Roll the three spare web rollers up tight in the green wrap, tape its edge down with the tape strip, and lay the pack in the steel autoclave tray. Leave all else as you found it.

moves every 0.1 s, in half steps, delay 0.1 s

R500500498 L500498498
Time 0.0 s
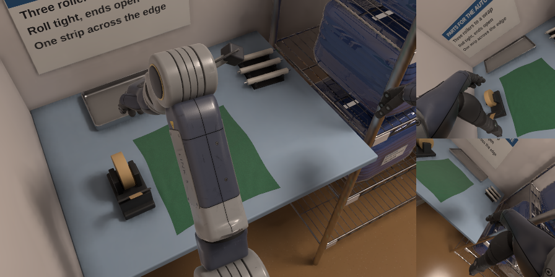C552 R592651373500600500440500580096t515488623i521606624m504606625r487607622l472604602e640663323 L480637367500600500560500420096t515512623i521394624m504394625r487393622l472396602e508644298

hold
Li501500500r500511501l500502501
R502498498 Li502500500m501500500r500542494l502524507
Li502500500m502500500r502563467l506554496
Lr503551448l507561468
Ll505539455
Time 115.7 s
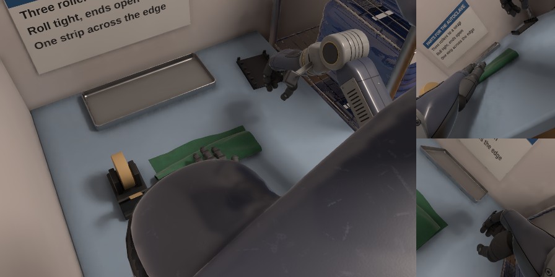C552 R540676426495600507438491578024t515527624i524566625m506566625r490540566l478539559e589665343 L507703372480590540540544420029t555396574i527357596m504347602r482355597l460377585e501660257

L515524469
L503528495
L491520520
L483506533
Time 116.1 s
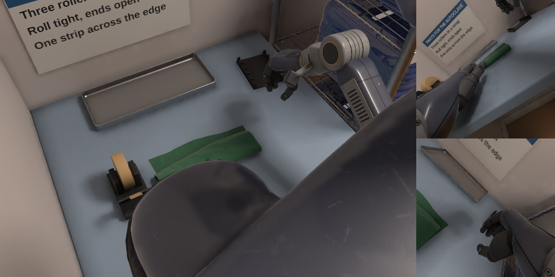C552 R540676426495600507438491578024t515527624i524566625m506566625r490540566l478539559e589665343 L510708367481590539539544419029t555396574i527357596m504347602r482355597l460377585e499659254

L482502538i500500501
L480502538i500501502
L480502538i500500501m500503503
L484498535m500502503
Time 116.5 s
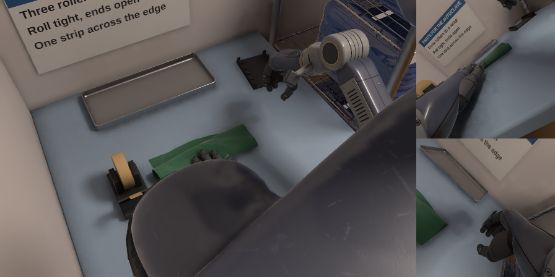C552 R540676426495600507438491578024t515527624i524566625m506566625r490540566l478539559e589665343 L506709375480590540539544419031t555396574i527355595m504345600r482354596l460377585e500661260

L491484518i500502503m500500501r501502502
L501468494i500501500
L516476465
L526498449m500499498
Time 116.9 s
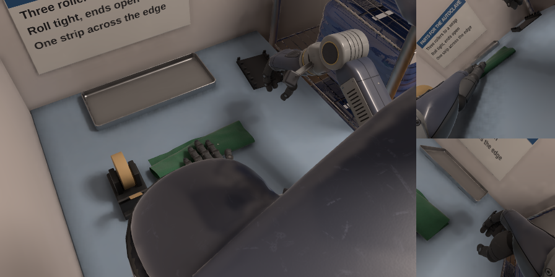C552 R540676426495600507438492578024t515527624i524566625m506566625r490540566l478539559e589665343 L503705379481590539539544419030t555396574i527356597m504346602r483356598l460377585e501662262

L517518467i500499498
L503528495m500499499
L491520520m500501501
L481506534
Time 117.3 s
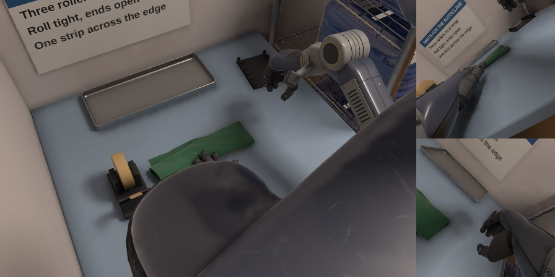C552 R540676426495600507438491578024t515527624i524566625m506566625r490540566l478539559e589665343 L507708373481590539539544419029t555396574i526359600m504345600r483356598l460377585e500661258

L480502538i501497496r499500500
L480502540
L480502540i501497495m501503503
L484498535i501497495
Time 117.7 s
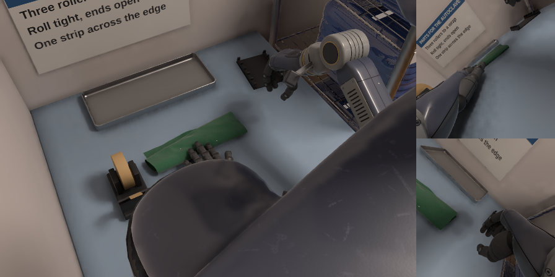C552 R540676426495600507438491578024t515527624i524566625m506566625r490540566l478539559e589665343 L502709382480590540539544419030t555396574i527358599m504345600r482355597l460377585e501664266

L491484518i500497494m501503504
L499470496i500497495
L515470467i500498496m500500501
L527484447i500499498m499499499
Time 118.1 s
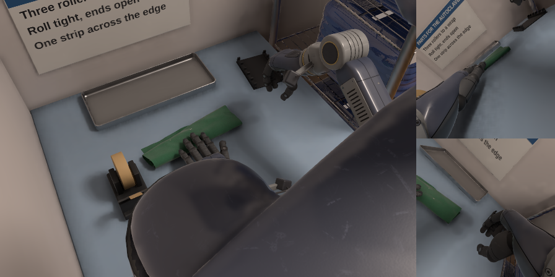C552 R540676426495600507438492578024t515527624i524566625m506566625r490540566l478539559e589665343 L500705386481590539539544419029t555396574i527357597m505348603r482355597l460377585e501664267

L520492460
Li500499498m500499498
Lm500500499
hold
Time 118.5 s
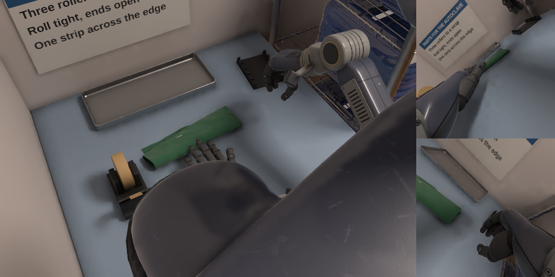C552 R540676426495600507438491578024t515527624i524566625m506566625r490540566l478539559e590665343 L504703378481590539539544419029t555396574i526358599m504347602r482355597l460377585e501662261

hold
Li500498497
L492498515
L476500547
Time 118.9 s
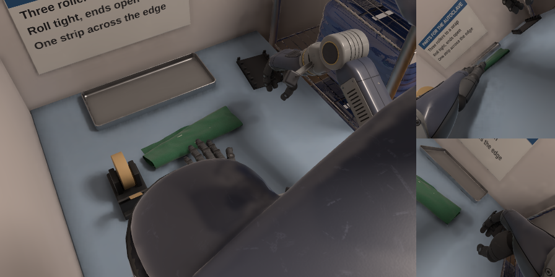C552 R540676426495600507438491578024t515527624i524566625m506566625r490540566l478539559e589665343 L504703379481590539539543419028t555396574i526359600m504347602r482355597l460377585e501663263

L466502565502498500500
L470506560
L480516540
L492526515
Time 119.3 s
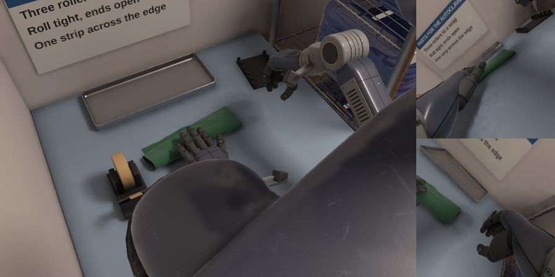C552 R540676426495600507438492578024t515527624i524566625m506566625r490540566l478539559e589665343 L498704390481590539540544420028t555396574i526359600m504347602r482355597l460377585e501665272

L504524489
L514512465
L522506452
L524504449i501500498
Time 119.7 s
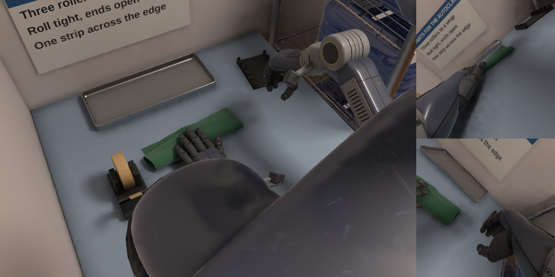C552 R540676426495600507438491578024t515527624i524566625m506566625r490540566l478539559e590665343 L498708390480589540540545420029t555396574i526357597m504347601r482355597l460377585e501665271

L524504449
L524504449i500500499m500501501
L518492460i500500498m500501501
L508472485i500498496
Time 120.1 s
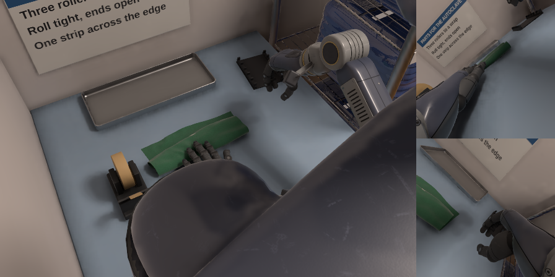C552 R540676426495600507438491578024t515527624i524566625m506566625r490540566l478539559e589665343 L503708379480589540540545420029t555396574i527357597m504347602r482355597l460377585e501663263

L493468517i500500499m500499500
L477486546i500501500
L477508546
L490528522i500497496
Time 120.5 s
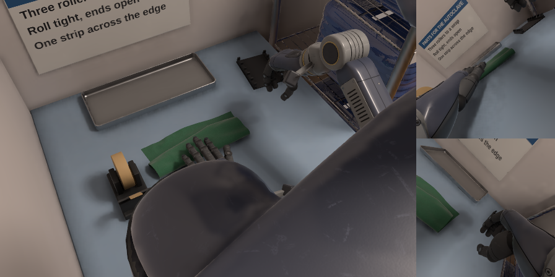C552 R540676426495600507438491578024t515527624i524566625m506566625r490540566l478539559e589665343 L502704382481590540540544420028t555396574i527360601m504346602r482355597l460377585e501663265

L505528491
L514514465
L522506450i500498497
L523504447i500500499
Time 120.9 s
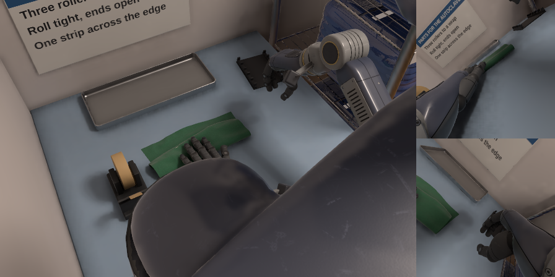C552 R540676426495600507438491578024t515527624i524566625m506566625r490540566l478539559e590665343 L502708381480589540540545420029t555396574i527357598m504346602r482355597l460377585e501663263

L524504449i500499498
L524502449i500502501m500501501
L520496460i501498497m500501500
L509482480i500499497
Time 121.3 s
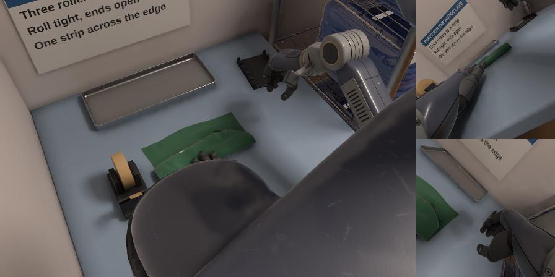C552 R540676426495600507438491578024t515527624i524566625m506566625r490540566l478539559e589665343 L507708372480589540540545420029t555396574i527357598m504346602r482355597l460377585e500660257

L500470498i500496494
L494466513i500497496
L492474515i500498498
Li500498498
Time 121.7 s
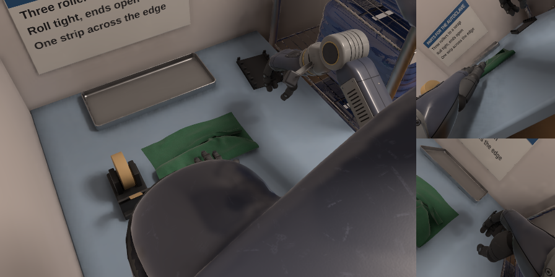C552 R540676426495600507438491578024t515527624i524566625m506566625r490540566l478539559e589665343 L507702372481590540540544420029t555396574i526357598m504347602r482355597l460377585e501660256

hold
Li500498497
L502498498
hold
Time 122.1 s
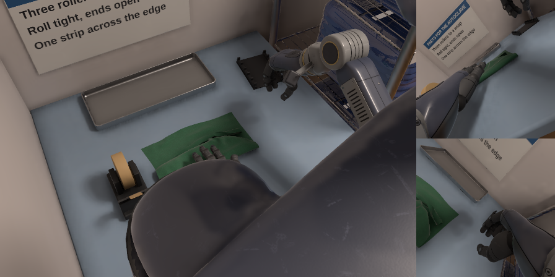C552 R540676426495600507438491578024t515527624i524566625m506566625r490540566l478539559e589665343 L507702372481590540540544420030t555396574i527356596m504347602r482355597l460377585e501660256

hold
Li501498498
hold
Li501498497
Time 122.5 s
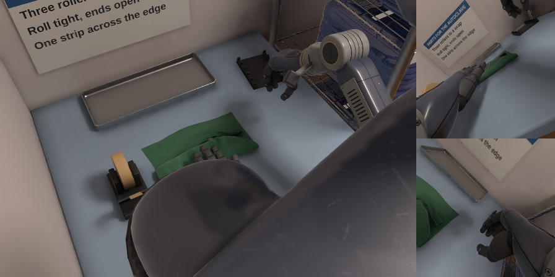C552 R540676426495600507438491578024t515527624i524566625m506566625r490540566l478539559e589665343 L507702372481590540540544420030t555396574i527356596m504347602r482355597l460377585e501660256

Li500500499
L500500498i500501501
hold
hold
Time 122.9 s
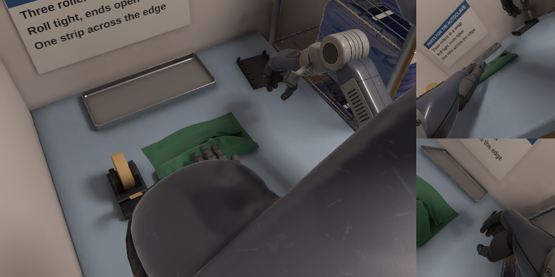C552 R540676426495600507438491578024t515527624i524566625m506566625r490540566l478539559e589665343 L507702372481590540540544420030t555396574i527356596m504347602r482355597l460377585e501660256

Li500501501
hold
hold
hold
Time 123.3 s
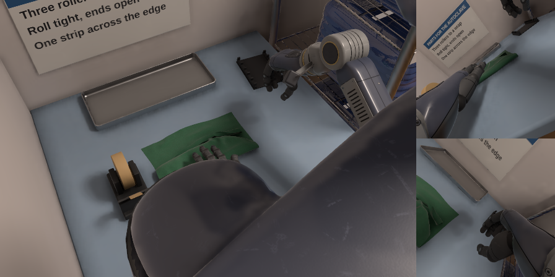C552 R540676426495600507438491578024t515527624i524566625m506566625r490540566l478539559e589665343 L507702372481590540540544420029t555396574i527357597m504347602r482355597l460377585e501660256

hold
hold
L485510519
L473522535
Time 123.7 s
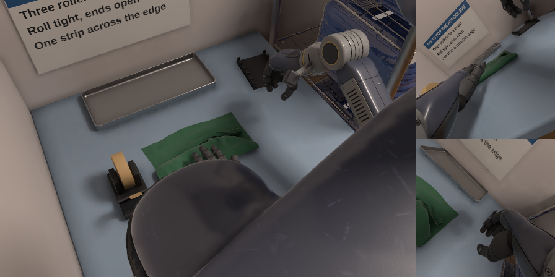C552 R540676426495600507438491578024t515527624i524566625m506566625r490540566l478539559e589665343 L506702373481590540540544420029t555396574i527357597m504347602r482355597l460377585e501661258

L482530525
L496532503
L508518476
L519506458
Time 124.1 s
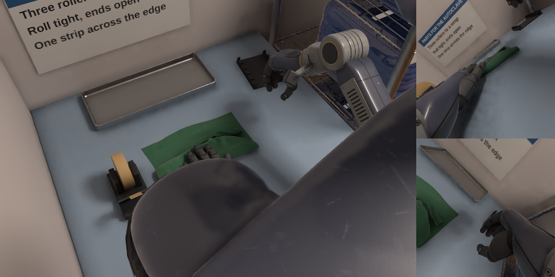C552 R540676426495600507438492578024t515527624i524566625m506566625r490540566l478539559e589665343 L503709377480590540540544420029t555396574i527357597m504347601r482355597l460377585e501661259

L524500451m500500501
L522500452e487486472
L523502454
L521500458m500501501
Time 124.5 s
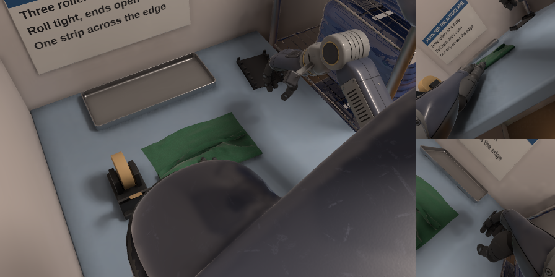C552 R540676426495600507438491578024t515527624i524566625m506566625r490540566l478539559e590665343 L508709366480590540540544420030t555396574i527356596m505346601r482355597l460377585e499658252

L514486473i499501501
L503472493
L495468509
L491470518
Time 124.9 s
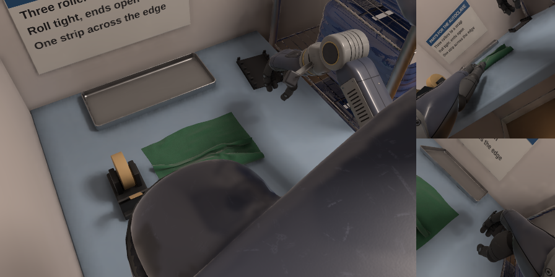C552 R540676426495600507438491578024t515527624i524566625m506566625r490540566l478539559e589665343 L510705362481590540540544420029t555396574i526357597m505347602r482355597l460377585e499657250

L494480513
hold
hold
hold
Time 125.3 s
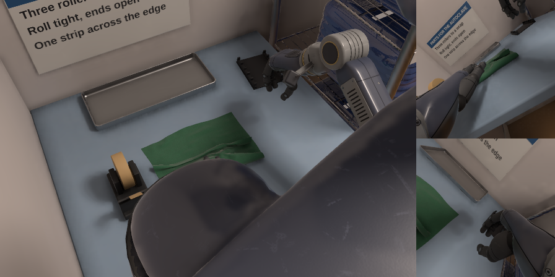C552 R540676426495600507438491578024t515527624i524566625m506566625r490540566l478539559e589665343 L509702365481590540540544420029t555396574i526357597m505347602r482355597l460377585e499657250

Rt500498501i500504501m500501500
Rt500484502i500520500m500512501r499501504l500499501
Rt498463498i499539495m500534498r498507527l501498514
Rt499450489i499552485m499548491r496543548l497520540
Rt500454482i497544482m498549483r498578537l493562539
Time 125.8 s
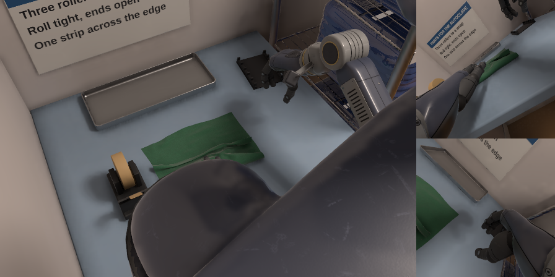C552 R540676426495600507438491578074t514503626i524595624m506589626r488542583l479537569e590665343 L509702365481590540540544420029t555396574i526357597m505347602r482355597l460377585e499657250

Rt501471483r499580511l489584509
Rt501487490r499545494l493564485
Rm500505496r501515494l498528480
Rt501498497r500507495l501508491
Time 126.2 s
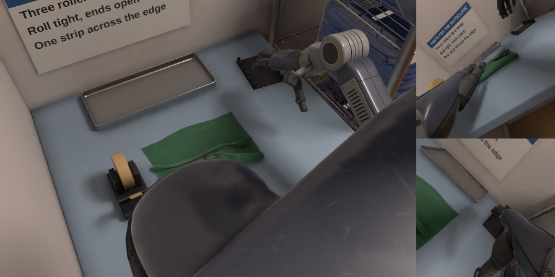C552 R540676426495600507438491578096t514465609i521630608m504628610r488623609l469617592e590665343 L509702365481590540540544420029t555396574i526357597m505347602r482355597l460377585e499657250

R491500493500492500500t500499499l500504496
R471502487498478498500l499503496
R458504481497468496500
R454504479497464496500l500501499
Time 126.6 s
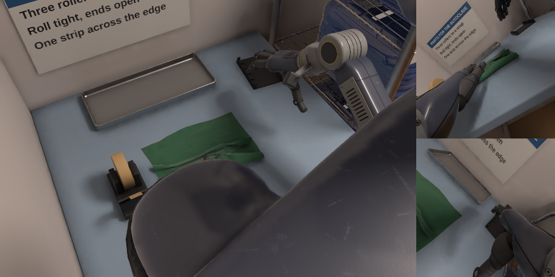C552 R537676425495600505432492573096t515464606i521630607m504630608r488630605l469624584e589665344 L509702365481590540540544420029t555396574i526357597m505347602r482355597l460377585e499657250

R454504479497464496500
R454504479497466496500
R454504479497466496500
R454506477497464496500
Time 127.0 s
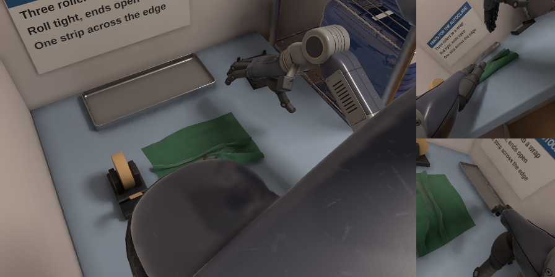C552 R525678420497600502413497550096t515464606i521630607m504630608r488630604l469625583e585663351 L509702365481590540540544420029t555396574i526357597m505347602r482355597l460377585e499657250

R456506479498466498500
R456506479498466498500
R456510477500466498500
R455512475500466500500
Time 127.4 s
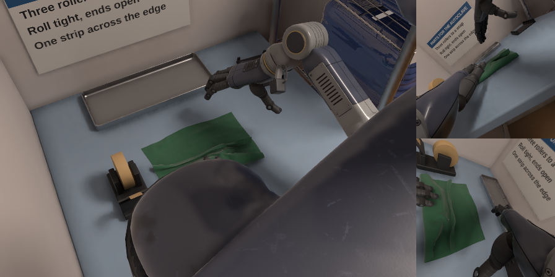C552 R516679416499600500404499528096t515464606i521630607m504630608r488630604l469625583e582662355 L509702365481590540540544420029t555396574i526357597m505347602r482355597l460377585e499657250

R455514473500464500500
R455516473500464500500
R455518473500466500500
R455518473500466502500
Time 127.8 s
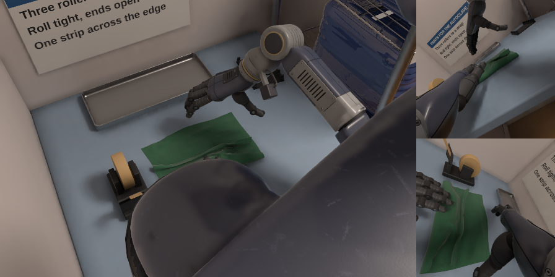C552 R506683410500600500400500501096t515464606i521630607m504630608r488630604l469625583e578659359 L509702365481590540540544420029t555396574i526357597m505347602r482355597l460377585e499657250

R455516475500464502500
R455516473500464500500
R455516473500466500500
R457518473500466502500
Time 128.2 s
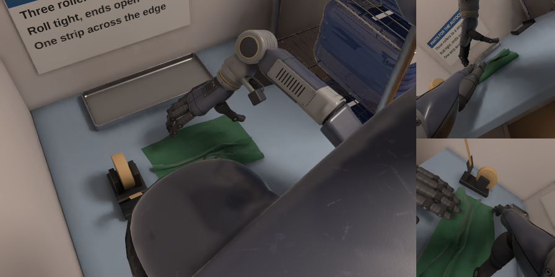C552 R495687404501600500405500470096t515464606i521630607m504630608r488630604l469625583e571654365 L509702365481590540540544420029t555396574i526357597m505347602r482355597l460377585e499657250

R468512479500474502500
R486504490
hold
hold
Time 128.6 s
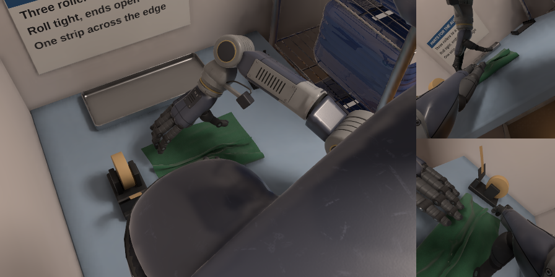C552 R489690401500600500410500456096t515464606i521630607m504630608r488630604l469625583e568652367 L509702365481590540540544420029t555396574i526357597m505347602r482355597l460377585e499657250

hold
hold
R500518500491500495500
R498536500484500491500
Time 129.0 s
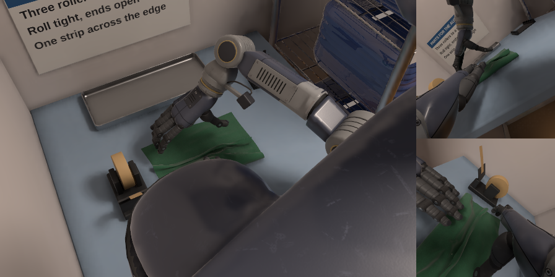C552 R489690401500600500410500457096t515464606i521630607m504630608r488630604l469625583e568652367 L509702365481590540540544420029t555396574i526357597m505347602r482355597l460377585e499657250

R500538500484502491500
R502532498487502494500
R505522493493502497500
R506512489
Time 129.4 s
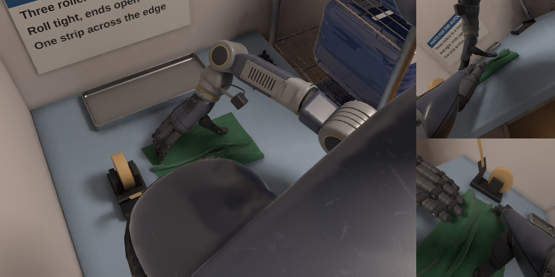C552 R489698400506599488410501457096t515464606i521630607m504630608r488630604l469625583e565649370 L509702365481590540540544420029t555396574i526357597m505347602r482355597l460377585e499657250

R507504483
R510502478
R512502478 L500500500
R513502480m500499502
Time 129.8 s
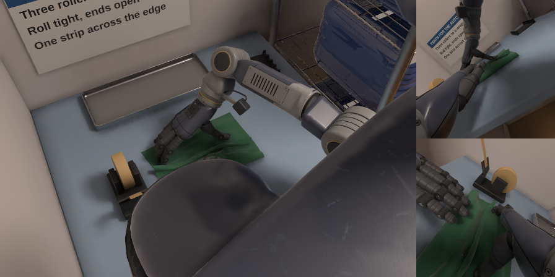C552 R490699397506599488409500458096t515464606i521630607m504631607r488630604l469625583e567651368 L509702365481590540540544420029t555396574i526357597m505347602r482355597l460377585e499657250

R511502480
R510502478m500498502
R512502478m500497502
R513502480m500496502
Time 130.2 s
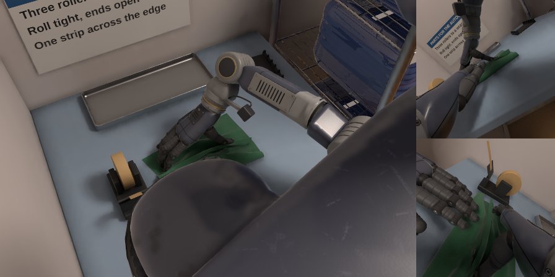C552 R492699393506599488409500458096t515463606i521630607m504632607r488630604l469625583e570655364 L509702365481590540540544420029t555396574i526357597m505347602r482355597l460377585e499657251

R508502486
Rm500496502
Rm500496502
Rt501500500
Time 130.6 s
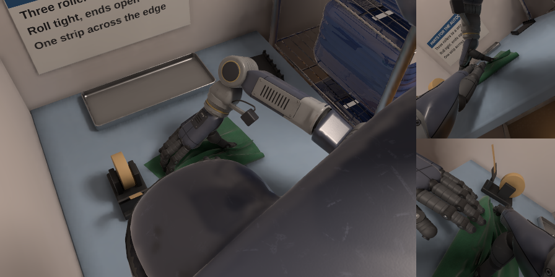C552 R494699391506599488409500458096t515463606i521630607m504631608r488630604l469625583e571656363 L509702365481590540540544420029t555396574i526357597m505347602r482355597l460377585e499657251

hold
hold
hold
Rt500501500
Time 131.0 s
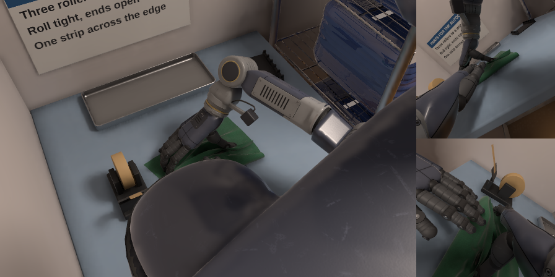C552 R493699391506599487409500458096t515463606i521630607m504631608r488630604l469625583e571655363 L509702365481590540540544420029t555396574i526357597m505347602r482355597l460377585e499657251

Rm501496503
hold
hold
hold
R499502506
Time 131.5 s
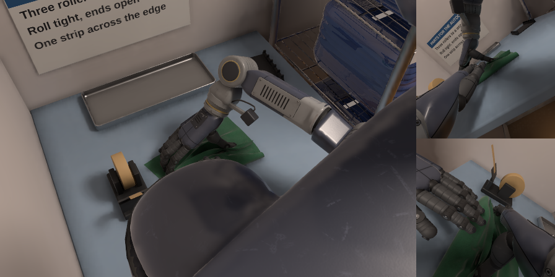C552 R493699391505599487409500458096t515464606i521630607m504631608r488630604l469625583e571655363 L509702365481590540540544420029t555396574i526357597m505347602r482355597l460377585e499657251

R495502517m501496502
R492504524t500499500
R490504524m499496502
R490502524m497496502
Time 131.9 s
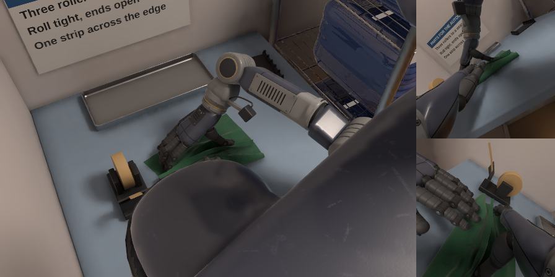C552 R492699394505599487410499457096t515464606i521630607m507630608r488630604l469625583e568653366 L509702365481590540540544420029t555396574i526357597m505347602r482355597l460377585e499657251

R492502522m497497502
R492502522m497497502
R492500522502500498500m497497502
R496494515506500501500m497497502
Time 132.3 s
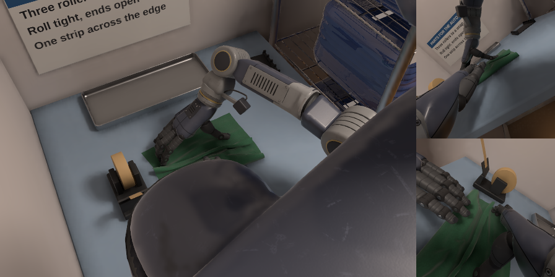C552 R490699399506599487410500457096t515463606i521630607m505630608r488630604l469625583e566650369 L509702365481590540540544420029t555396574i526357597m505347602r482355597l460377585e499657251

R501486506511502504500m497498501
R506488501520502509500m499500500
R510494500529500513500m501503499
R510496500531500515500m502503499
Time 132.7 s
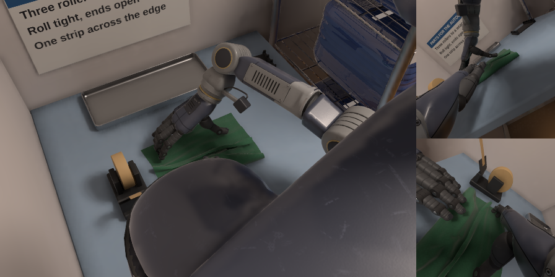C552 R489697401502600496409500458096t515463606i521630607m502627610r488630604l469625583e568652367 L509702365481590540540544420029t555396574i526357597m505347602r482355597l460377585e499657250

R508498501529500513500m501502499
R506500499518500509500m501501499
hold
R500498500
